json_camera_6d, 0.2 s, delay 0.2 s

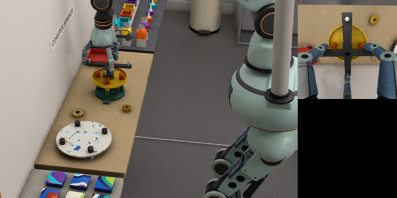R -158 -127 1770, -3 82 57, -60 45 -67, 109, tips 0 -61 147, 52 25 147, -60 34 147. Base. Camera 1840, 2 -82 -57
{"arm": {"position": [-0.158, -0.127, 1.770], "rotation": [0.801, 0.360, -0.478, -0.598, 0.446, -0.665], "gripper": 0.109, "thumb": [0.000, -0.061, 0.147], "index": [0.052, 0.025, 0.147], "middle": [-0.060, 0.034, 0.147]}, "base": [0.000, 0.000, 0.000]}

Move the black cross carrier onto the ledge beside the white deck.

{"arm": {"position": [-0.155, -0.171, 1.732], "rotation": [0.806, 0.358, -0.471, -0.591, 0.448, -0.671], "gripper": 0.094, "thumb": [0.000, -0.052, 0.147], "index": [0.037, 0.024, 0.146], "middle": [-0.041, 0.021, 0.148]}, "base": [0.000, 0.000, 0.000]}
